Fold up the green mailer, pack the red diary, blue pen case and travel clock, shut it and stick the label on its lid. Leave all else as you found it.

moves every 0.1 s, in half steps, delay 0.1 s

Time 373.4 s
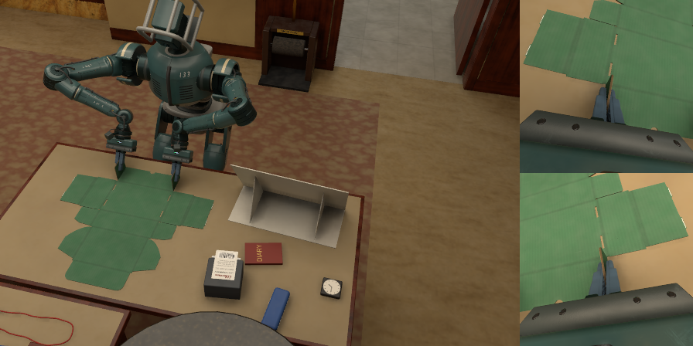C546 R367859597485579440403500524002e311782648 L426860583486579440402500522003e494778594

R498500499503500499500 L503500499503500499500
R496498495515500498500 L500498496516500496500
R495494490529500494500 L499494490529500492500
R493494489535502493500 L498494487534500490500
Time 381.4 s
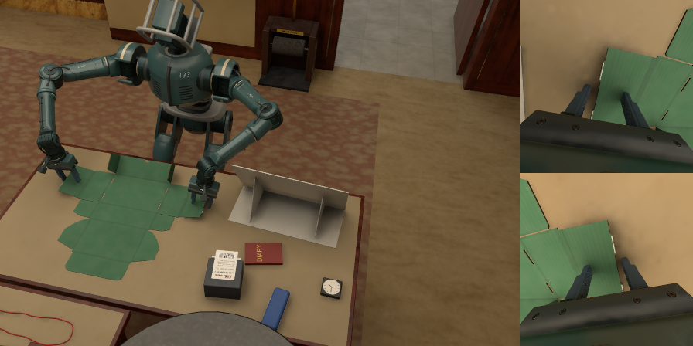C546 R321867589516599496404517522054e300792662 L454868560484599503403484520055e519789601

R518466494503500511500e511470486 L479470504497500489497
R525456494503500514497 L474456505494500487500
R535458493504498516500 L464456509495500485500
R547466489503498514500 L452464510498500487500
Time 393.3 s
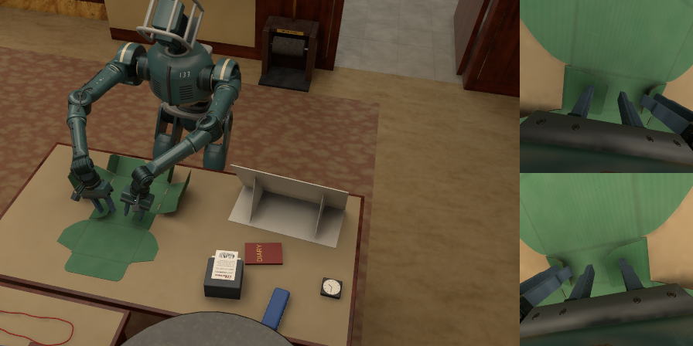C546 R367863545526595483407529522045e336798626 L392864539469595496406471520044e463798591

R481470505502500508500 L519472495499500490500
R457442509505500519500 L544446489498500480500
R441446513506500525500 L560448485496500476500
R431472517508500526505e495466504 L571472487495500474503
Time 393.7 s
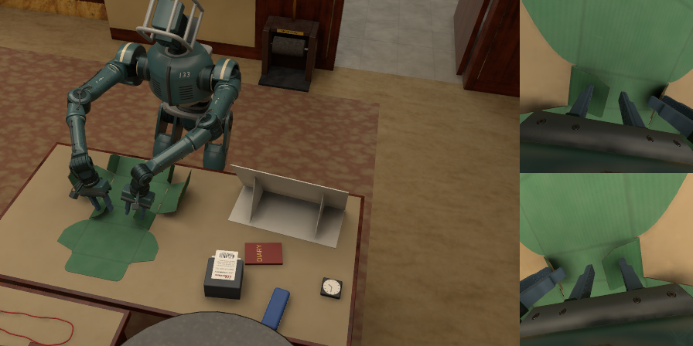C546 R363858546519597485405523522045e336794627 L396859539476597495405478520047e464794591

R429498524509500527500e489472510 L574496494495500474500
R438508532508500526500 L569508502497500475500
R464508525505500515500 L544508506499500483500
R488502509501500505500
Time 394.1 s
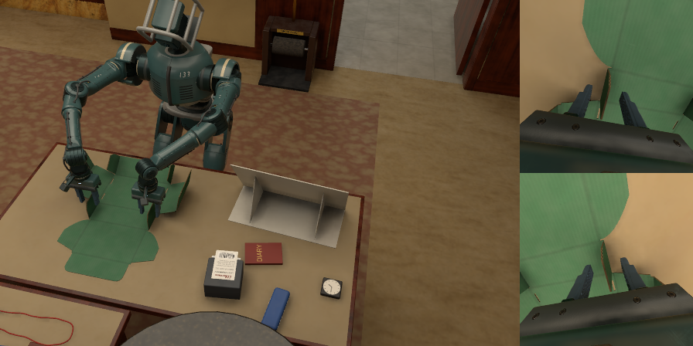C546 R349855551500600490403502523050e333788629 L411856537495600492402497521050e469789591

hold
hold
hold
hold
hold
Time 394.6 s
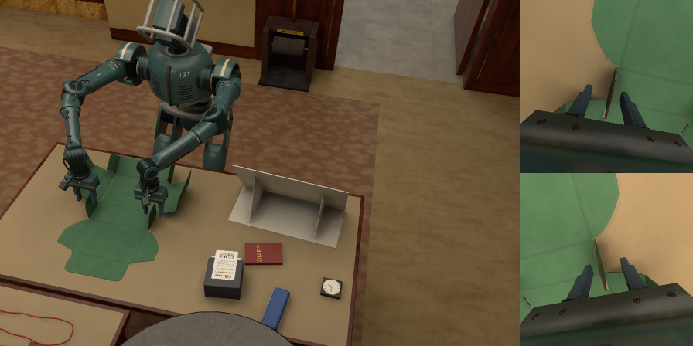C546 R347855552498600491403500523050e332788629 L413856538498600492402500521050e469788591

R507504504505500499489 L497506505500500500489
R512508507511498497478 L494510510500500500479
R515510509514498497500 L494510510501500498500
R515510509512500496483 L494508510501500498478
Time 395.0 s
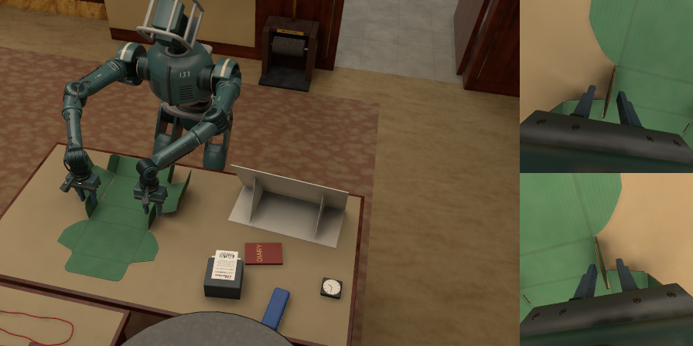C546 R349857554499600496402500522031e334789628 L412858539498600492402500521035e469788591

R514510508511500497500 L493510512
R512508507511500497500 L495510511502500501500e497494501
R507504504 L498506508e496494500
R502502501503500499500 L499500502e498500499
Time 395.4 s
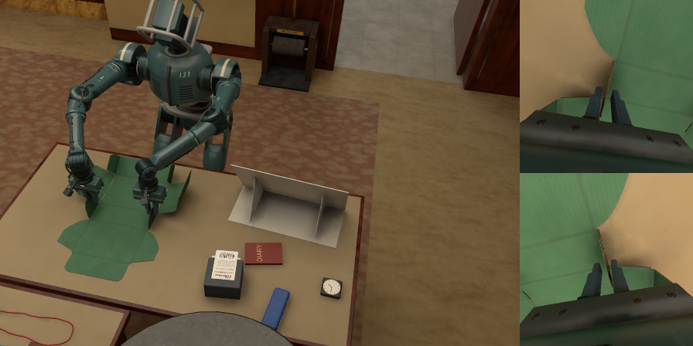C546 R352858555501600505403500522018e338792626 L411860541498600493402500521017e469788591

hold
R500500500500500500482 L501500498500500500482
L500500500
hold
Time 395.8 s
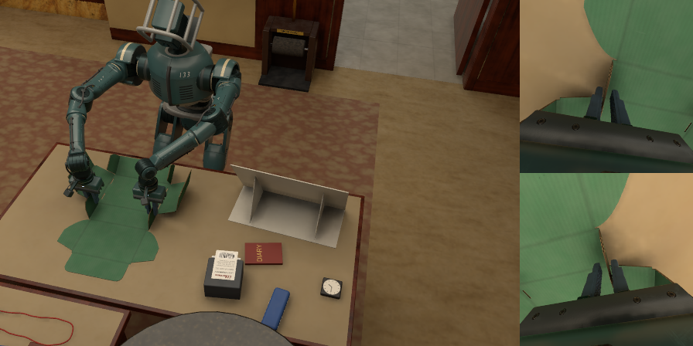C546 R352859555502600505403500522014e339792626 L411860541498600493402500521011e469788591

hold
hold
hold
R500500500499500502500 L500500500498500499500
R500500504489500503500 L501498503489500503500
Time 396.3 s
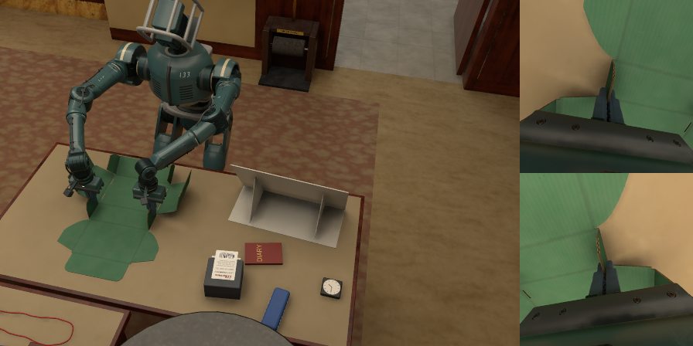C546 R352858555502600505402500522002e339792626 L411860542498600493402500521002e469788591

R500498507478500505500 L502496508478500505500
R500496512470500507500 L504494512471500506500
R502498513467500508500e447456540 L503494514466500505500
R501498514464500509500e455458538 L505496515465502507500
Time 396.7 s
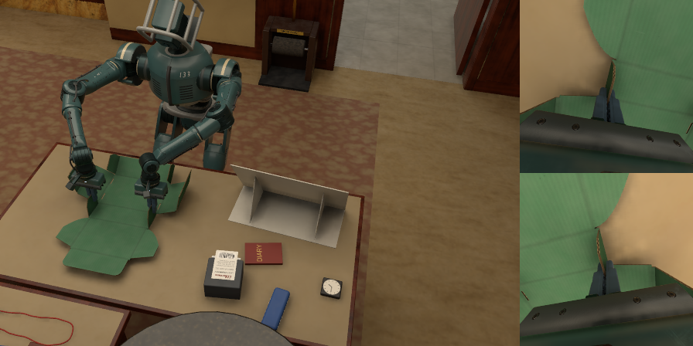C546 R352858557498600491402500522002e329787631 L411859543496597478402500520002e475783591

R502500515464502509500 L504498516465502507500e529474506
R502502515464500509500 L504500516465502507500e526486504
R501502514464500509500e468492530 L504502516467502508500e518494502
R502504515465500507500e467510527 L503504518468502506500e517508499
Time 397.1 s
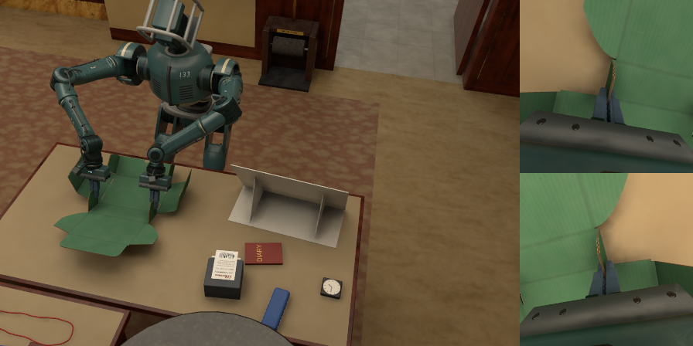C546 R353857560492593464402500522002e321779639 L412858546490587452402500520002e481777593

R502506513465500507500e472512523 L503506518466500505500e515524495
R502508513465500507500 L504508516466500505500e509528494
R503508514467500508500 L502508515468502506500
R503510514467500508500 L502510515468502506500
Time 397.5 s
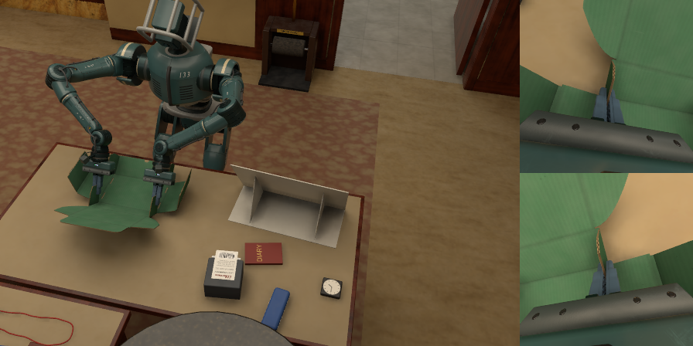C546 R353857563487579440402500522002e314781645 L413857549486570430402500520002e484780592

R503510511470500507513 L501512514471502506500
R499508506482500503500 L499512509482502503500
R495506501496500500523 L499514502
R490502501508500498500 L500514500
